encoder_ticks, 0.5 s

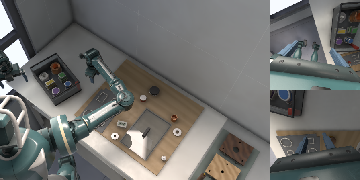R joints 70 78 -64 97 87 -96 -27, 420 -455 919, 1 1 -100, 71 -70 0, 50. L joints 108 5 -91 75 -73 95 -109, 463 -42 1028, 0 0 -100, 0 -100 0, 110. Torso joints 336. Base. Camera -528 -288 2386, 46 -21 -86, -36 -93 3
2849,2940,1316,3156,3039,954,1737,50,3273,2100,1011,2898,1217,3127,804,110,336,0,0,2048

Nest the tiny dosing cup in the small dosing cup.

2785,3171,1294,3192,3113,1046,1602,50,3273,2100,1011,2898,1217,3127,804,110,336,0,0,2048
